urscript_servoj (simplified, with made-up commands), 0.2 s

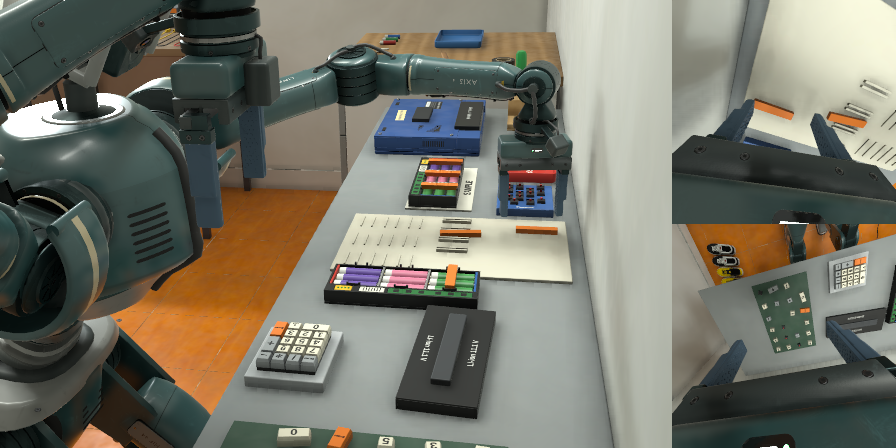R joints 160 52 -117 101 -44 112 -131, 319 -265 327, 0 0 -100, 0 100 0, 110. L joints 103 42 -106 55 -77 89 -70, 586 385 58, 0 -1 -100, -99 -16 0, 78. Torso joints 263. Base. Camera 564 -907 577, -21 89 -39, 98 22 -4
right: servoj([2.7928, 0.9007, -2.0408, 1.7704, -0.7602, 1.9559, -2.2886])
right: rq_move(0)
left: servoj([1.7937, 0.7400, -1.8586, 0.9528, -1.3489, 1.5537, -1.2192])
left: rq_move(74)
set_torso([0.263])
set_base([0.000, 0.000, 0.0000])

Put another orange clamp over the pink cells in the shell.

left: servoj([1.7591, 0.7097, -1.8508, 0.8422, -1.3565, 1.5473, -1.4263])
set_base([0.000, 0.000, -0.0002])
